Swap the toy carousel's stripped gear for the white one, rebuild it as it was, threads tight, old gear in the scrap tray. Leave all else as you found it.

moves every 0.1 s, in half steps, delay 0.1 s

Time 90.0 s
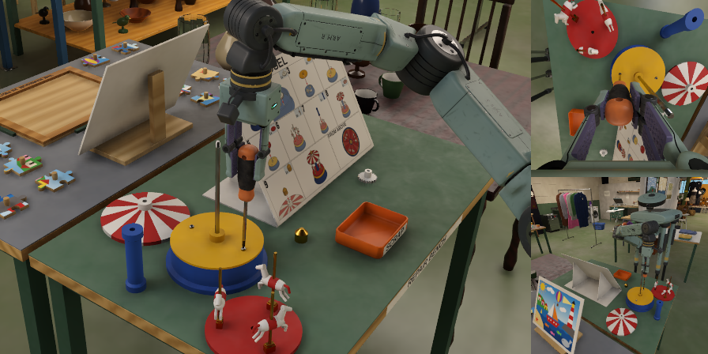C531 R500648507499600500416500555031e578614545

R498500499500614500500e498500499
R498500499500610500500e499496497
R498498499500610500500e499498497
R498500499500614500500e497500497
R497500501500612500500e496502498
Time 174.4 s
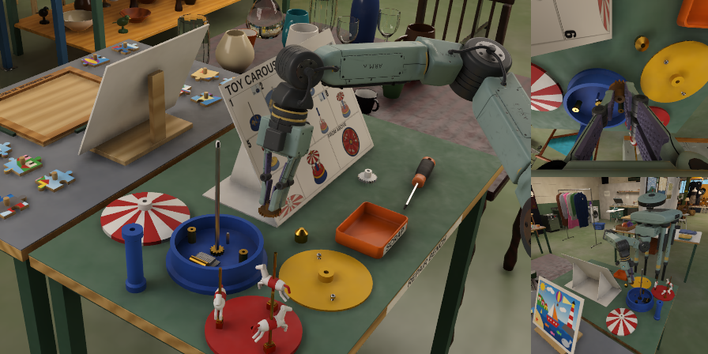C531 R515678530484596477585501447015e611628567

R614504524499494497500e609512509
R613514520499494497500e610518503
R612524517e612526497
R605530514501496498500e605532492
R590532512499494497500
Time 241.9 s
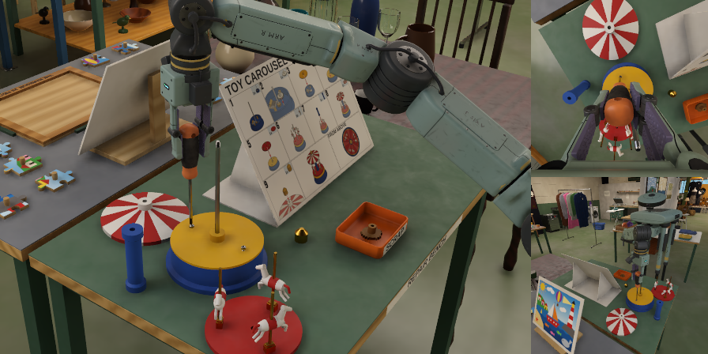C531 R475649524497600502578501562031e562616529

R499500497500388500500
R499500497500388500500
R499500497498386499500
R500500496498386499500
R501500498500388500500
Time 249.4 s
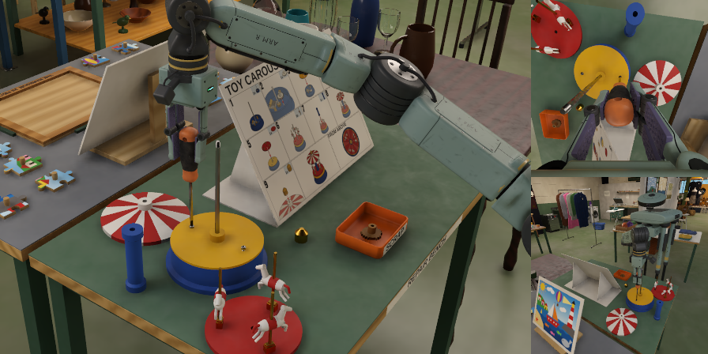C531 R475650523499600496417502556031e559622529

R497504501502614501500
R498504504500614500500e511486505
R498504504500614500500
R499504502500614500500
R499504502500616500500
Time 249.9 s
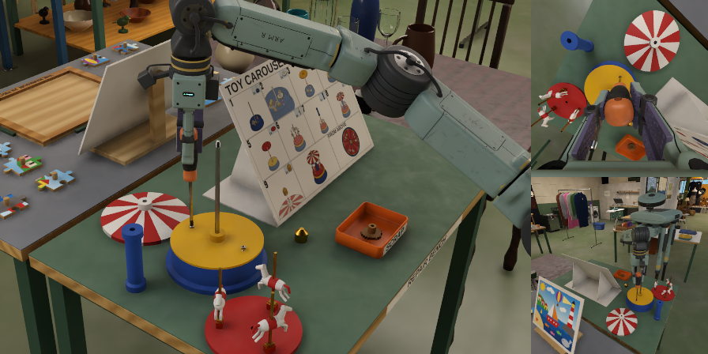C531 R475650524496600499521501598031e562618531

R499504502500612500500
R499504502500614500500
R502504501500614500500
R502504501500614500500
R500504500500616500500
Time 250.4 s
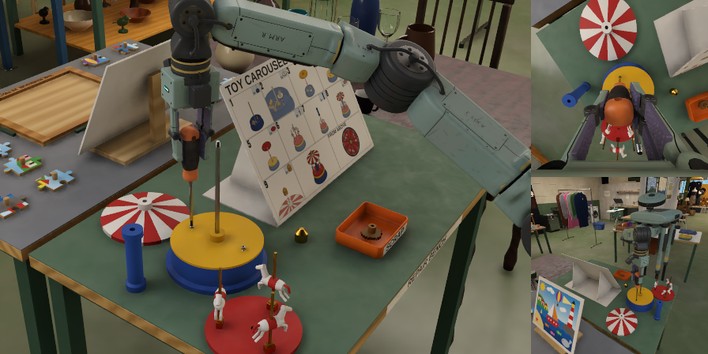C531 R475650524497600503592501539031e562616529

R500504500500614500500
R501506498500614500500
R501506498502614501500
R501506498502616501500
R500504500499610502500
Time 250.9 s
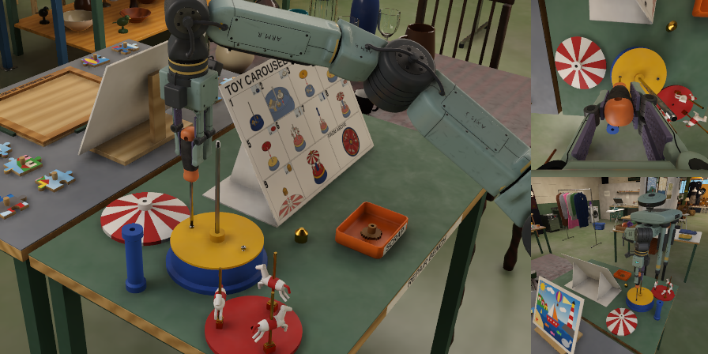C531 R476650524501600504579501439031e561614526

R500498500499568502500
R498494499500516500500
R497492501500458500500
R497494501499412502500
R499498502499392502500
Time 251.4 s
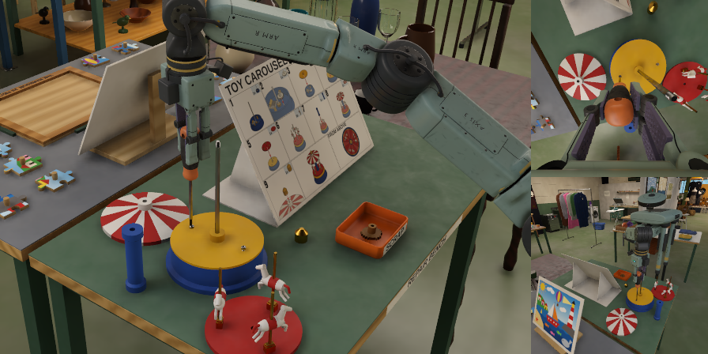C531 R475649524502600503568501426031e561614524

R499500502500386500500
R497500501500386500500
R497500501500388500500
R498500499500388500500
R498500499500386500500
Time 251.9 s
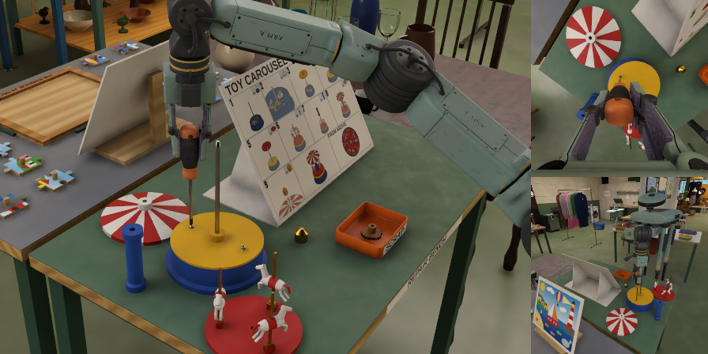C531 R475649524498600503597501523031e562615528

R498500499500386500500
R498500499500386500500
R499500497498388499500
R499498497498386499500
R499500497500386500500
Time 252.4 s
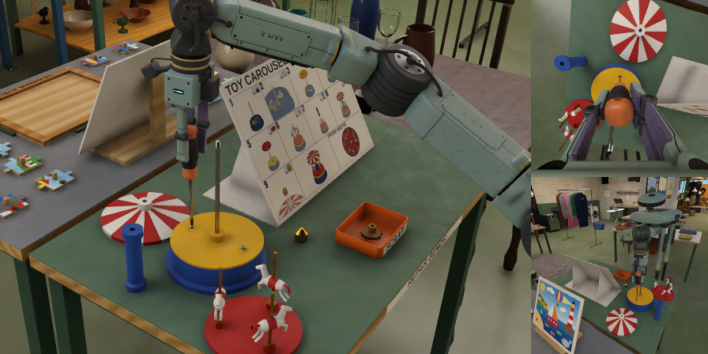C531 R474649524497600499516502599031e561619530

R499500497499386502500
R501500498500390500500
R501500498500388500500
R502500496500388500500
R503500499500386500500
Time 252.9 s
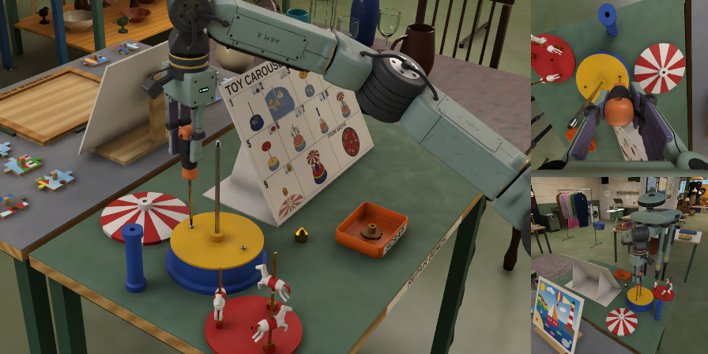C531 R474649523499600496428501569031e560621529

R503498499500386500500
R503500499500388500500
R502500501500386500500
R502502501500396500500
R503510499500436500500
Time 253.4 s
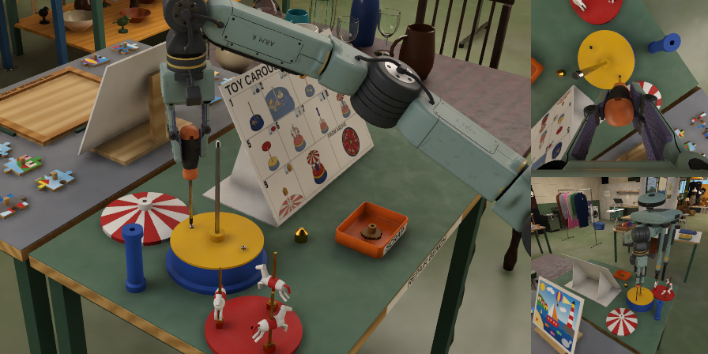C531 R475649523502600497405501470031e557622527

R503516499
R499514502500498500500
R497512501
hold
hold
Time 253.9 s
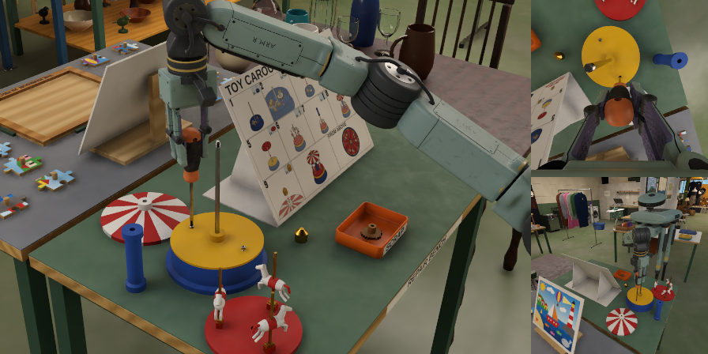C531 R476650523503600498412501452031e557623528

R497512501500530500500
R497512503500558500500
R495512502500568500500
R495512502500570500500
R497512503500570500500
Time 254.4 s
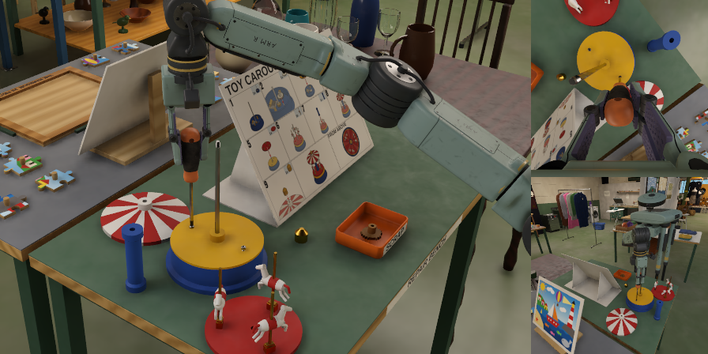C531 R475650523502600497400501490031e558623528

R497512503500572500500
R497512503500572500500
R495512502501572498500
R497512503501570498500
R497512501500570500500
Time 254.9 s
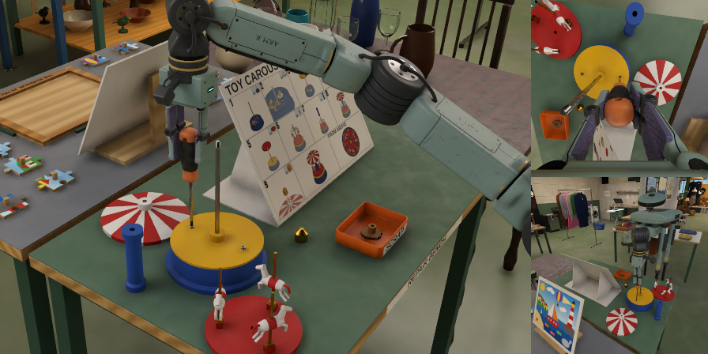C531 R475650523499600496416501554031e559622529

R497512503500570500500e511494509
R497512503500570500500
R497512503500572500500
R497512503500572500500
R497512503500572500500
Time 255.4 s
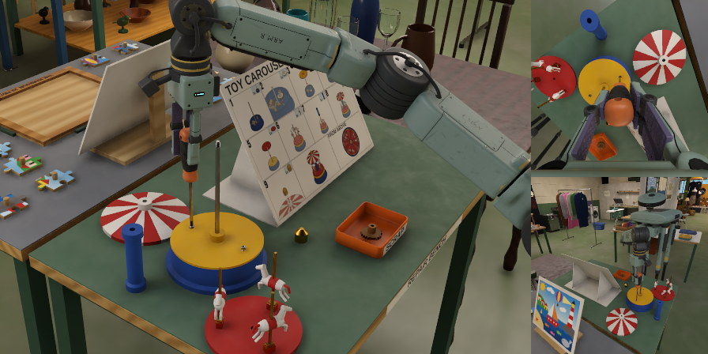C531 R475650523497600498465501594031e561620531

R497512503500570500500
R497512503500554500500
R497512501500538500500
R499512502500528500500
R498512504498526499500
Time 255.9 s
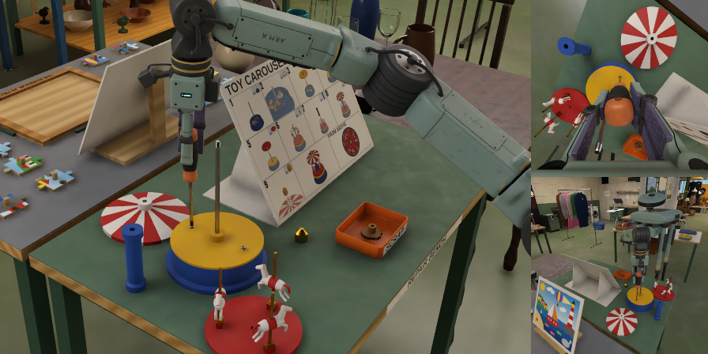C531 R475650523496600500511501599031e562618531

R497512503498528499500
R498502499500496500500
hold
hold
hold
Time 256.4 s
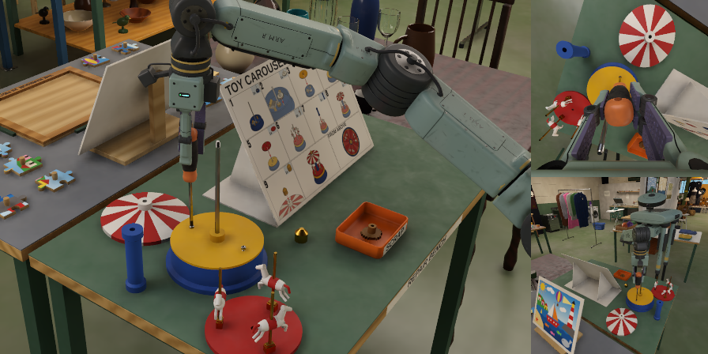C531 R475650523496600500514501599031e562618531

hold
R500486500
R500472500500500500500
R501472498500494500500
R500480494502484501500
R499484487502466501500
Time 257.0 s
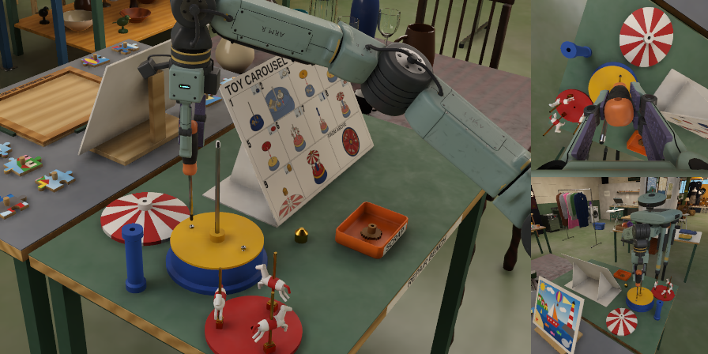C531 R475646523496600499513501599031e561617528

R499486476500444500500
R501486466498422499500
R504486458500408500500
R510486455500404500500
R517488451501400498500
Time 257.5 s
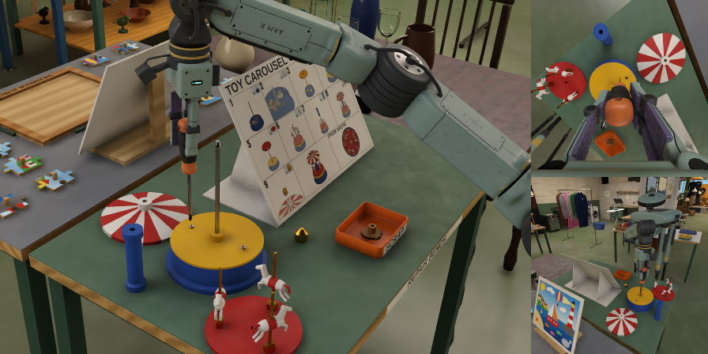C531 R475642516497600498455501589031e560616525

R524492454501398498500
R533494458498400499500
R547496470498398499500
R555500484499398497500
R553502498499400497500
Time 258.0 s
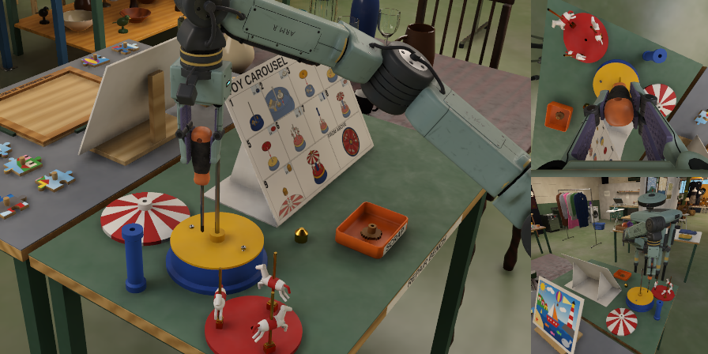C531 R484640504500600497400500505031e564616531

R549502508499398497500
R542500513501400498500
R535498515501402498500e520502524
R529498514501404498500e522496520
R521498513498418499500e517496516
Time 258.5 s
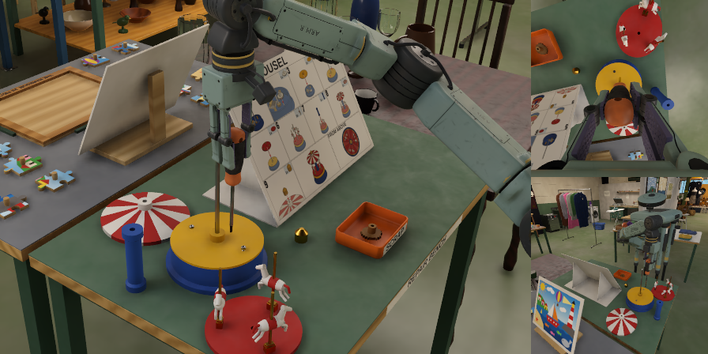C531 R495640506503600499432502427031e568618538

R513500510498440499500e511498511
R508502506501460498500e507500505
R504502502501480498500
R502500501500494500500
hold
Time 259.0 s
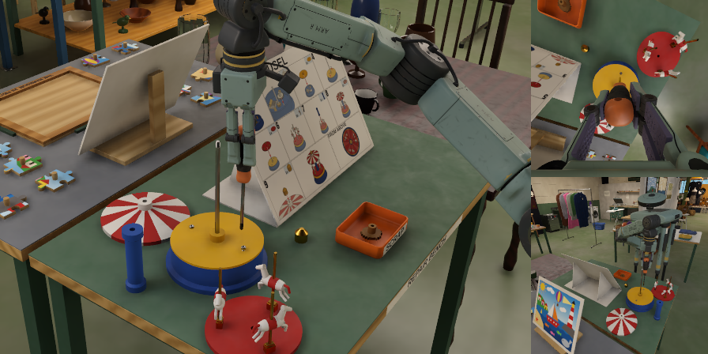C531 R499640508504600501476502403031e571617541

hold
R501510498500512500500
R502520496500524500500
R503526497500528500500
R503526497498524499500
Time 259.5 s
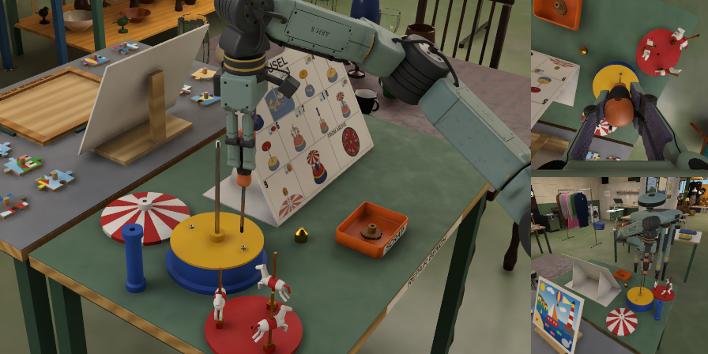C531 R499643507504600501468502405031e572618542

R503524499498514499500
R500522500500506500500
R500518500
R501514498500508500500
R500508500500548500500
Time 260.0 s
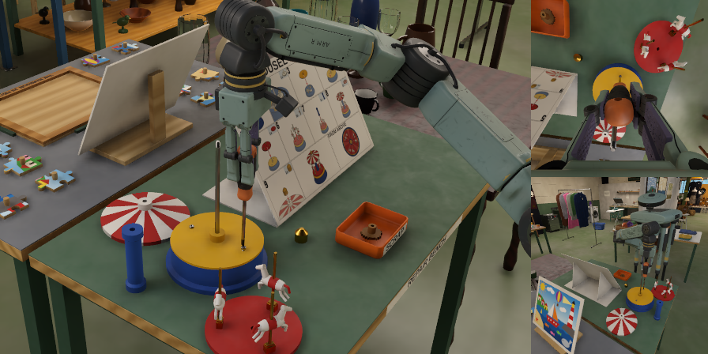C531 R500649507504600500457501410031e573621545

R498506499500590500500
R496506498500608500500
R496506498500612500500
R496506500500614500500
R497506501500614500500e514490504
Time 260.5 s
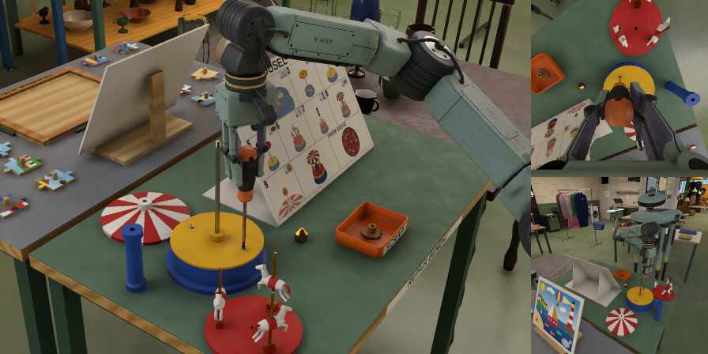C531 R499649507502600497403502475031e576615544

R497504501500616500500e508502508
R497504501500612500500e506504507
R497504501500612500500e506502507
R497504501500614500500e506502507
R499504502500614500500e502504505
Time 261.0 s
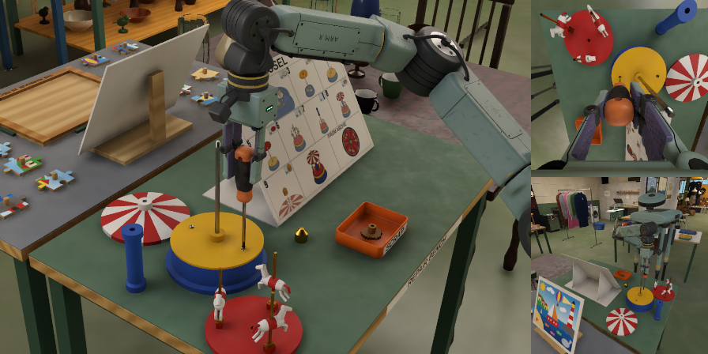C531 R499650507499600496425502566031e578615546

R499504502500612500500e503500503
R499504502500612500500e501504503
R499504502500612500500e500500500
R499504502500612500500e498502499
R499504502500614500500e499498497
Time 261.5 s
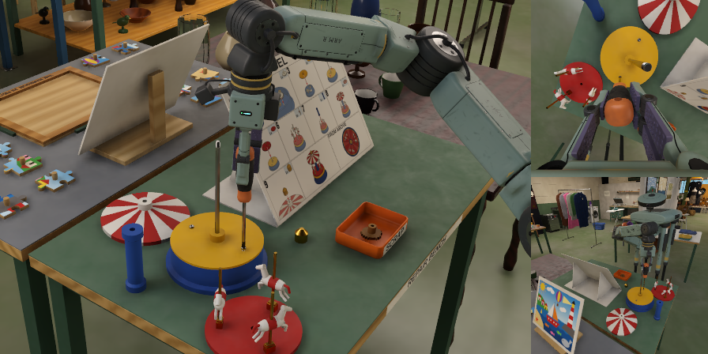C531 R499650507496600500522501597031e579615546

R499504502500612500500e499498497
R502504501500612500500e499498497
R502504501499614502500e500490494
R500504500500614500500e497500497
R500504500500614500500
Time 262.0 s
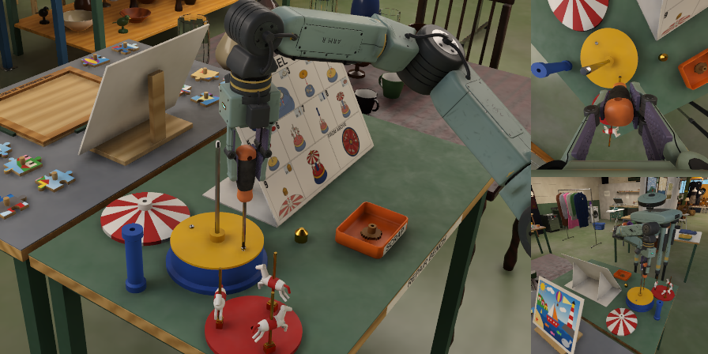C531 R499650508498600503596501527031e578614545

R501502498500604500500e504484491
R500498500499564502500
R500492500499514502500
R497490501499458502500
R498494499499410502500
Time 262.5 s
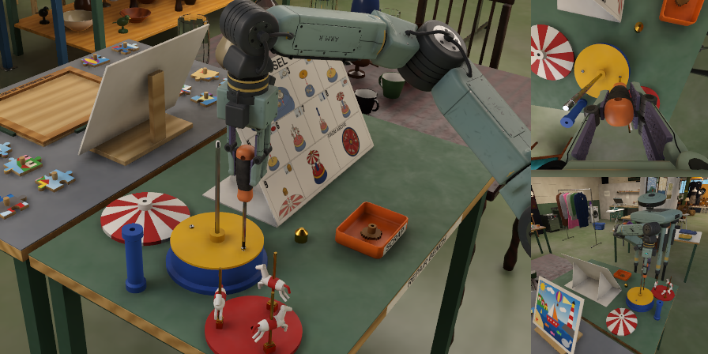C531 R499649508500600504593501463031e578612543

R498500499500390500500
R497500501500388500500
R498500499500388500500
R498500499500388500500
R498500499502386501500
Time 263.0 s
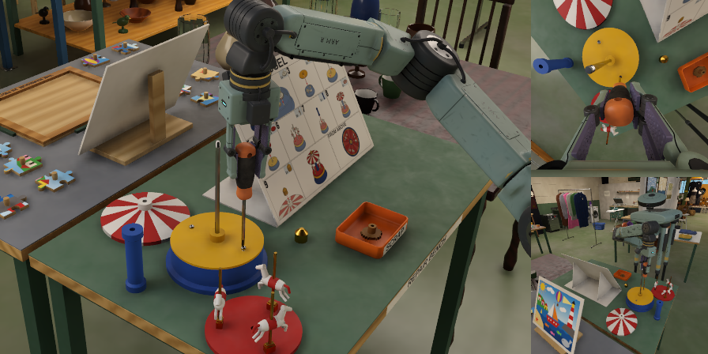C531 R499648508497600502586502551031e576618546

R499500497500386500500
R499500497500388500500
R499500497500388500500
R501500498500386500500e498502499
R501500498500388500500
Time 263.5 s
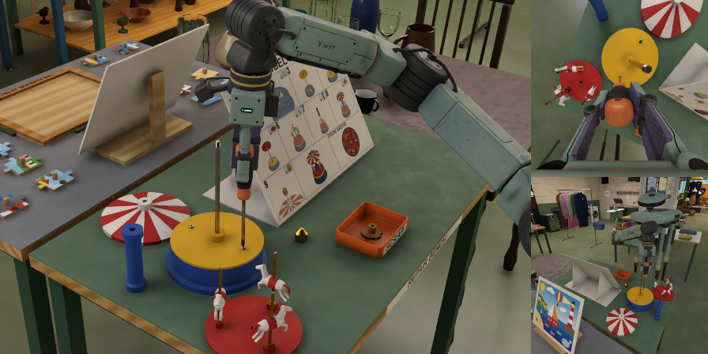C531 R499649507496600498496502600031e573625548

R501498498500388500500e500494496
R501500498500388500500e498494495
R503500499500388500500
R503500499500388500500e495496496
R503500499500388500500
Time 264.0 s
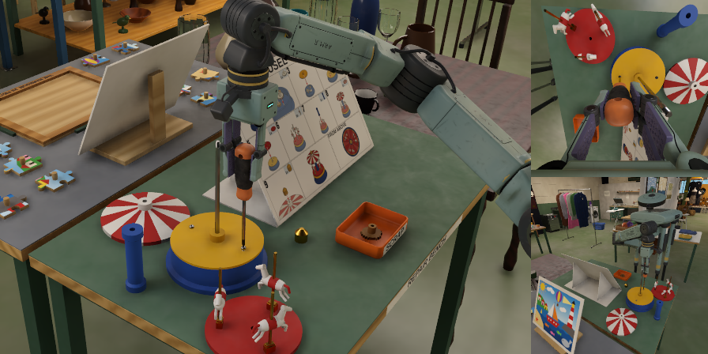C531 R499649507500600496410501544031e572625547

R503498499500386500500e499488493
R502500501500388500500
R502498501500386500500e499490493
R502500501500386500500e500490494
R502500501500394500500
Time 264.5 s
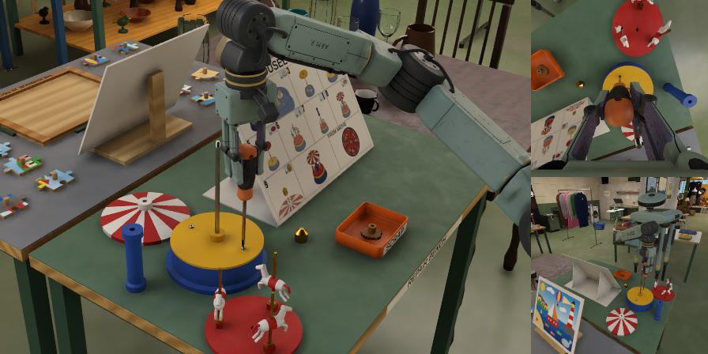C531 R500649507503600497418501443031e572623545

R500506500500434500500
R499512502
R500510500500496500500
hold
hold
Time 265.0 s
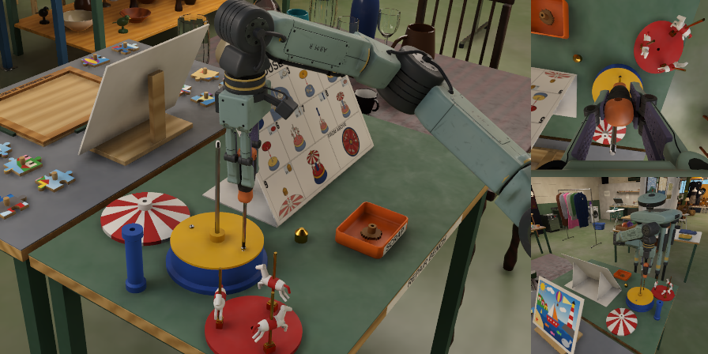C531 R500650507504600500457501410031e571624545

R497504501500548500500
R498504499500596500500
R498504499502616501500
R498504499502614501500
R497504501500614500500
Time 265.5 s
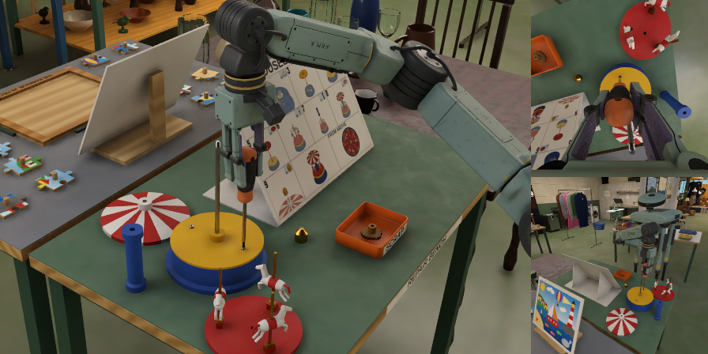C531 R500650507504600498415502447031e573621545

R497504501500614500500
R497504501502614501500
R497504501502616501500e514484502
R497504501500614500500e509492504
R497504503500614500500e504502506
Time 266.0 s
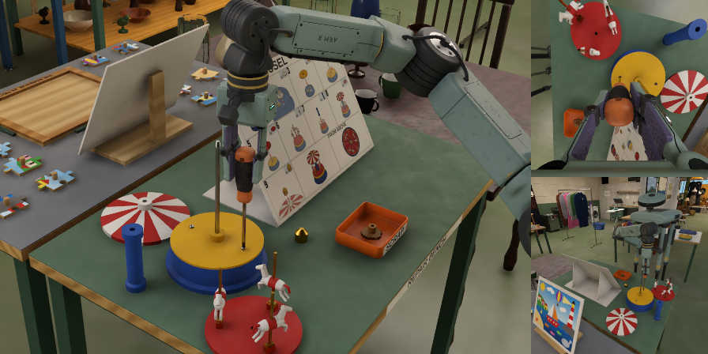C531 R499650507499600496413501549031e578616545

R499504502500614500500e502506505
R499504502500614500500e503504503
R499504502500614500500e502500501
R499504502500614500500e500500500
R499504502500614500500e498502499
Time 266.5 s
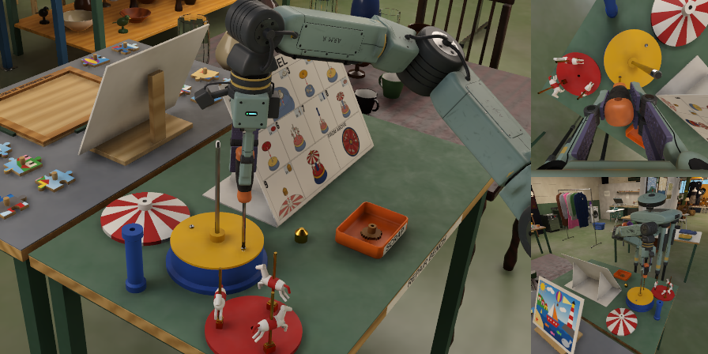C531 R499650507496600499501501600031e579616546

R499504502500616500500e498502499
R499504502500614500500
R502504501500612500500e498500499
R502504501499614502500
R500504500500614500500e495502496
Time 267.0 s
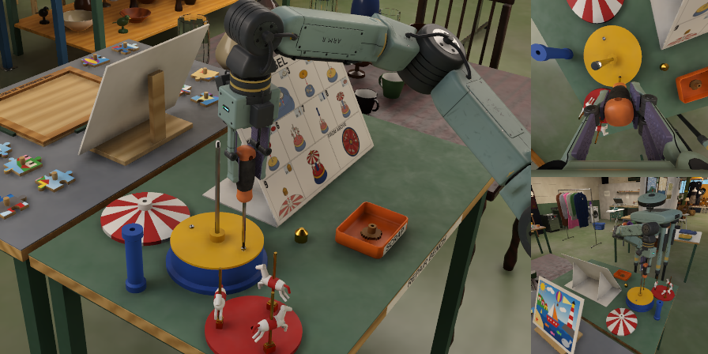C531 R499650508497600503588501547031e578615545

R500504500500616500500e495502496
R501502498502604501500
R500498500499566502500
R500492500499518502500
R498490499499456502500
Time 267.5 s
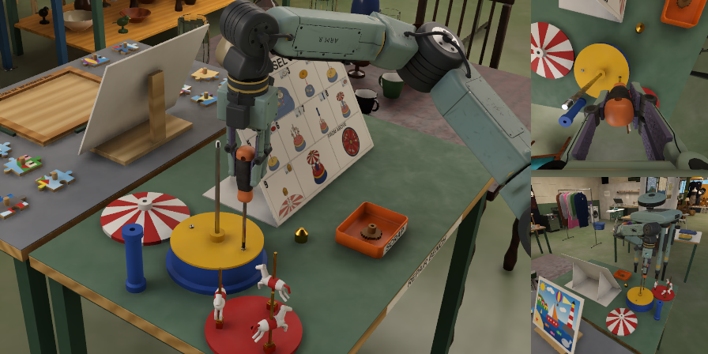C531 R500650508501600504591501458031e578612543

R498494499499410502500
R497500501500390500500
R497500501500386500500
R498500499500386500500
R498500499500390500500
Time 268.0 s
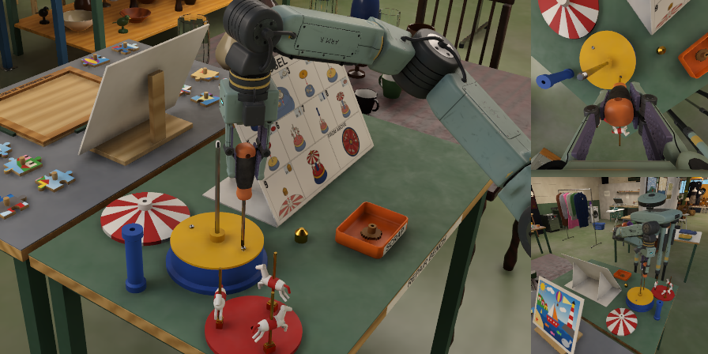C531 R499649508497600502590502543031e576619546

R499500497500388500500
R499500497500388500500
R499500497500386500500
R499500497500386500500e496508500
R499500497500388500500e501496498
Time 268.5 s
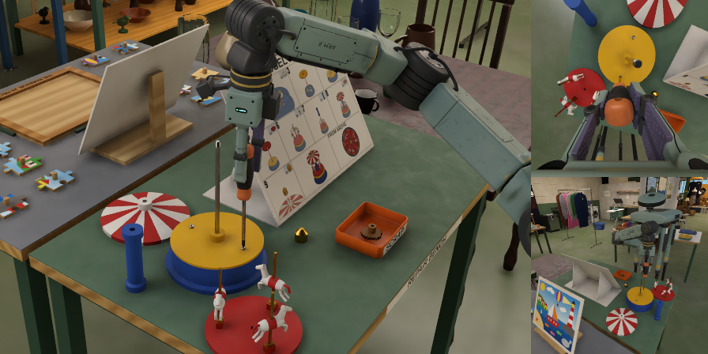C531 R499649507496600499507502600031e574624547

R501498498500386500500
R503500499500388500500e498500499
R501502498500388500500
R503498499500388500500e498494495
R503498499500386500500e498494495
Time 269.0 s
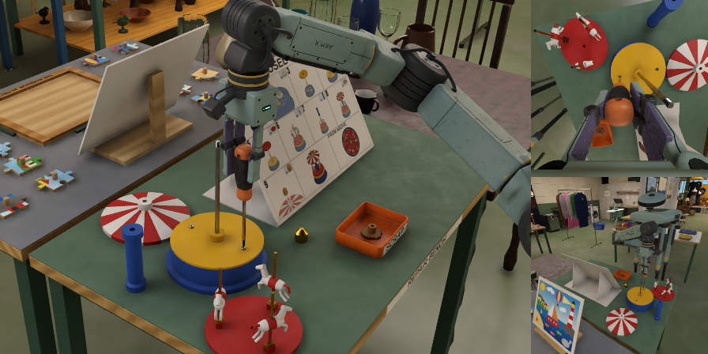C531 R499649507499600496422501563031e573624547

R503498499500388500500e498494495
R503500499500388500500e498494495
R502500501500388500500
R502500501500388500500e496496494
R501502503500386500500e498494495
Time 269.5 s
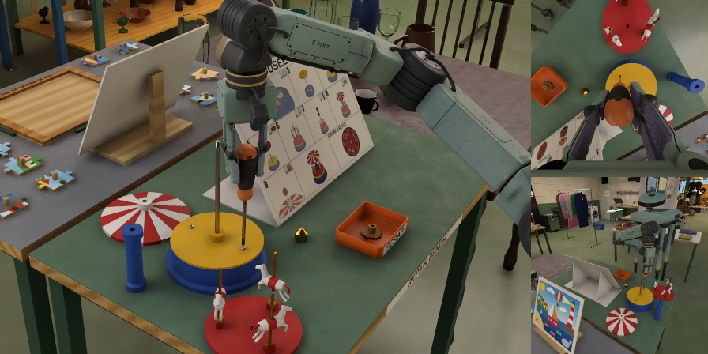C531 R500649507503600497408501462031e572624546

R501500503500396500500
R500506500500434500500e496504498
R500512500501484498500e509486499
R500508500501544498500e518472499
R498510499500590500500
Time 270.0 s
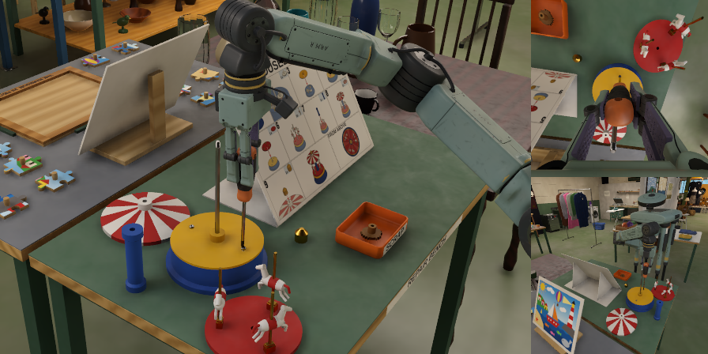C531 R500649507504600500454501411031e572622545

R496506500502610501500e512488503
R497506501502614501500
R497506501500614500500
R497506501502616501500
R497506501502616501500e510492502
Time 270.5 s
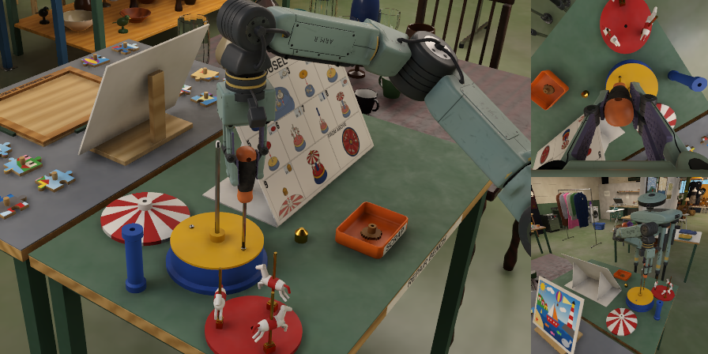C531 R499650507502600496401501486031e576617545

R497506501500614500500
R497506503500616500500e504504506
R497506501500616500500e501508507
R499504502500614500500e500504504
R499504502500614500500e503500503
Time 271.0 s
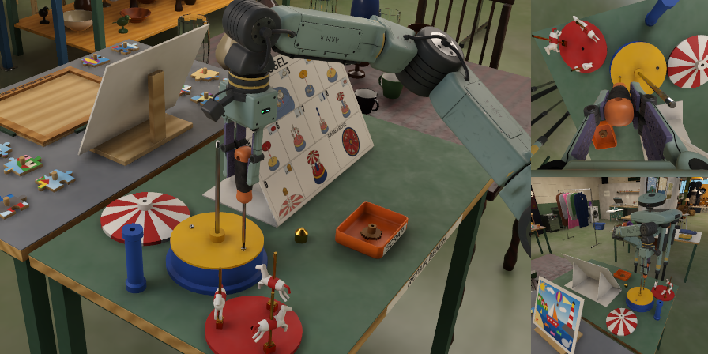C531 R499650507498600497441501581031e578616546

R499504502500616500500e501502503
R499504502500612500500e502498501
R499504502500612500500e500500500
R499504502500612500500e499500497
R501504503500614500500e498502499
